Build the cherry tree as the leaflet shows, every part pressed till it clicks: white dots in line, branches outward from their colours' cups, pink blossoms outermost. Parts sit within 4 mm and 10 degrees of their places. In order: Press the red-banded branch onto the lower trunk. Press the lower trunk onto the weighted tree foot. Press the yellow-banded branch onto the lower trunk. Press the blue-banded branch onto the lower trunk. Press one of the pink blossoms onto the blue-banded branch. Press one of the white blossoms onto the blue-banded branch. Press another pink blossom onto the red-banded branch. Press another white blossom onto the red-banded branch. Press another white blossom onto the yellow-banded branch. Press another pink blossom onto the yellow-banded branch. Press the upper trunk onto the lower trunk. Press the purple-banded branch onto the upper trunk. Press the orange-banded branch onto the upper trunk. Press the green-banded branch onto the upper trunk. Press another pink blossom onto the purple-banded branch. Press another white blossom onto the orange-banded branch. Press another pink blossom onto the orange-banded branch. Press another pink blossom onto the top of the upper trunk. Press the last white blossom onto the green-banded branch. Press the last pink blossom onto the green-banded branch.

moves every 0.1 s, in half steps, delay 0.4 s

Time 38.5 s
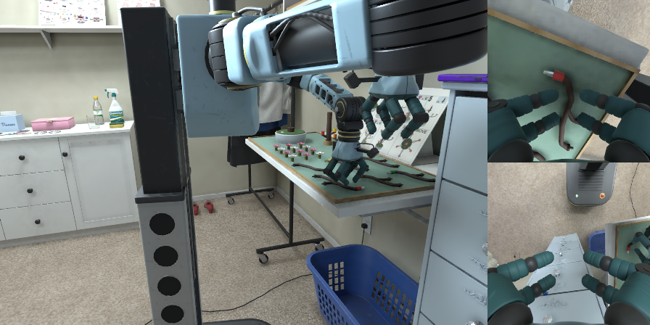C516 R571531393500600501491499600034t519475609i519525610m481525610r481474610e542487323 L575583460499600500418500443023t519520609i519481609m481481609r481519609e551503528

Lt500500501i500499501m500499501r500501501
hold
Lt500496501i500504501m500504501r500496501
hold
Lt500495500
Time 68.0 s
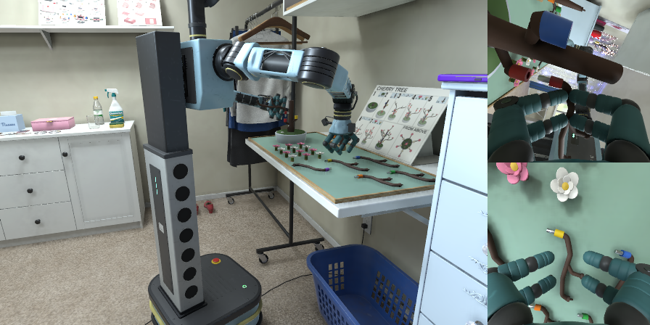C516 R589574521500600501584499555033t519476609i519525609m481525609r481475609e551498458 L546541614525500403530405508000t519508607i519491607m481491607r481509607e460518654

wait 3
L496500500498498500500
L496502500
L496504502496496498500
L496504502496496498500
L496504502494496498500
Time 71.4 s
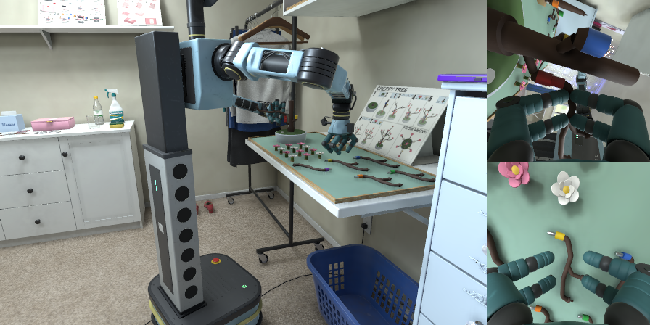C516 R589574521500600501584499555033t519476609i519525609m481525609r481475609e551498458 L545547615527496404528405512000t519509607i519493607m481492607r481509607e461522651

hold
hold
hold
hold
Rt500502499i500497499m500497499r500503499 Lt500494496i500509493m500509493r500491493
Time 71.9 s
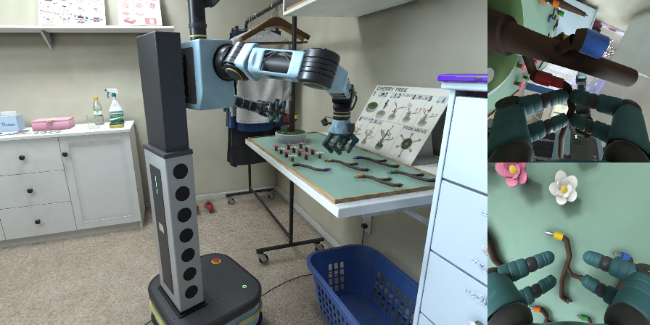C516 R589574522500600501584499555033t519476609i519525609m481525609r481475609e551498458 L546546615527496404529405513000t519508607i519492607m481492607r481509607e460522652

Rt500507496i500489495m500489495r500511495 Lt500501500i500501500m500501500r500501500
Rt500503498i500496498m500495498r500505498 Lt500502500i500498500m500498500r500502500
Rt500508496i500488494m500488494r500512494 Lt500505500i500497500m500496500r500505500
Rt500501501i500498501m500498501r500501501 Lt500510501i500492499m500492499r500510501
Rt500507497i500491496m500492496r500508496 Li500492499m500491499
Rt500498502i500505504m500506504r500494504 Lt500507502i500492500m500491500
Rm500506504 Li500495501m500495501r500504501
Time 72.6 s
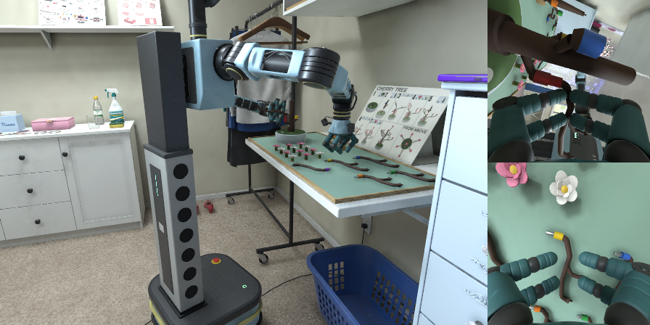C516 R589574521500600501584499555022t519480607i519518606m481517606r481483606e551498458 L546546615527495404528405513006t519510607i519487609m481487609r481510607e460522652

Ri500507504 Li500499501m500499501
Lm500501501
R498506498r500499501 L493500512
R496520496500500496500 L487502531m500501500
R496536496 L484504547
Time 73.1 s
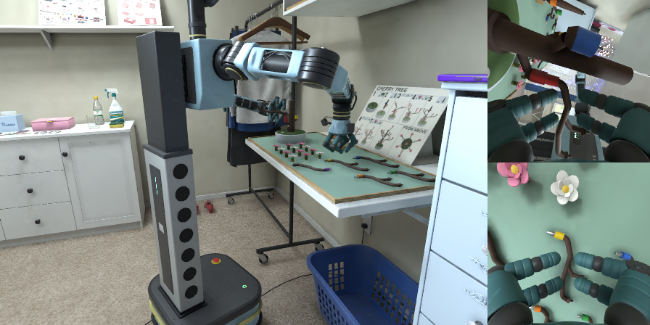C516 R589574521500600501584499555020t519481608i519517608m481518608r481482607e551498458 L546545614527495404528405513024t519519609i519479608m481478608r481519608e460522652

R496546498500500496500 L482504553
R496544500 L486502541
R496538500
R498524500
R498512500 L496498500
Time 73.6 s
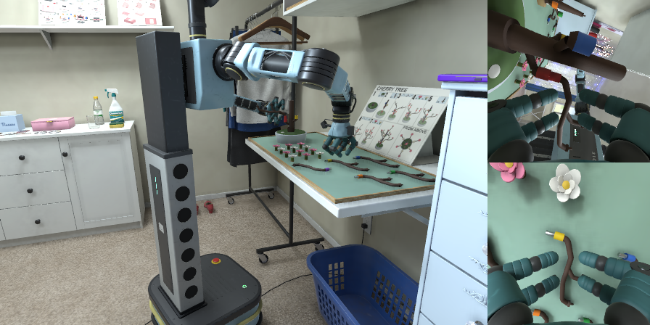C516 R589579521502600501584498555023t519480609i519520609m481520609r481480609e551499458 L544546620527495404528405513024t519520609i519480609m481479609r481520609e460522653

hold
Rt500499501
Rr500499501
hold
Rt500498502
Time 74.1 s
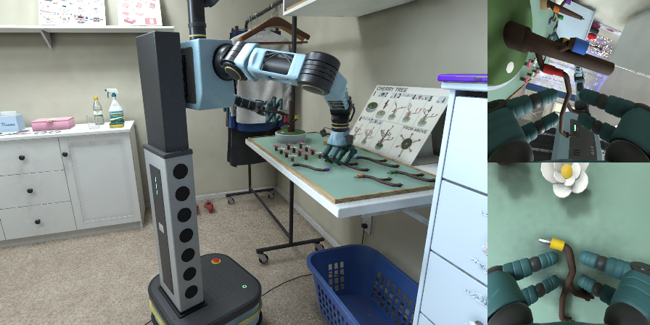C516 R588585521502600501584498555023t519481608i519520609m481520609r481481608e551501459 L543546624527495404528405513024t519520609i519480609m481479609r481520609e460521652

Rt500504501i500495500m500495500r500504501
hold
Rm500495500
Rt500504500i500495500m500495500r500504500
Rt500504500i500495500m500495500r500504500
Rt500504501m500495500r500504501
Rt500504501i500495500m500495500r500504501
Rt500504501i500496500m500495500r500504501
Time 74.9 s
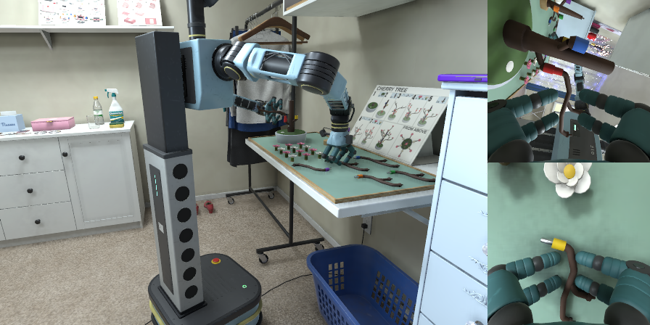C516 R588585521502600501584498555014t519484608i519515609m481515609r481484608e551501459 L543546624527495404528405513024t519520609i519480609m481479609r481520609e461521652

Rt500499500i500499500m500499499r500501500
Rt500504496i500492493m500492493r500508494
Rt500509491i500485485m500484485r500515486
Rt500513489i500481481m500481481r500520482
Ri500483484m500482484
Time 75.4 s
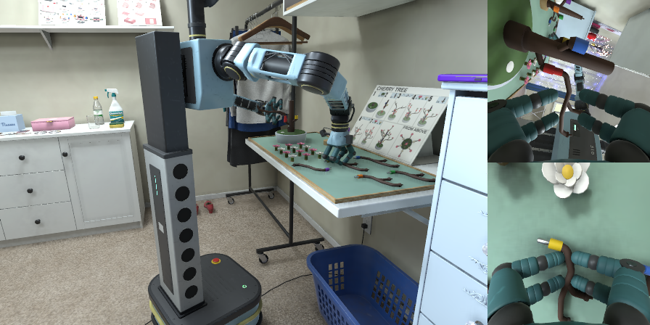C516 R588584521503600501584497555006t519489609i519510609m481510610r481488609e551501459 L543546624527495404528405513024t519520609i519480609m481479609r481520609e460521652

Rt500511492i500484486m500483485r500518485
hold
hold
hold
hold
R498502500
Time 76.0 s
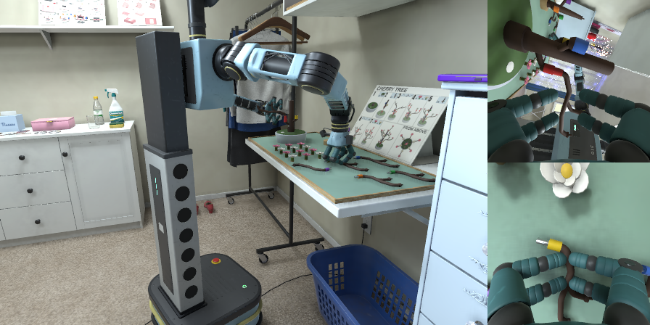C516 R589585521503600501584497555001t519490606i519508606m481508607r481490606e551501459 L543546624527495404528405513024t519520609i519480609m481479609r481520609e460521652

hold
R498498500
R498476500
R498450504502498498500
R495428528507496488500
R490420554511492476500
R485424575517488469500
R482432585520488465500
R484440591522488463500
R482444591522488463500
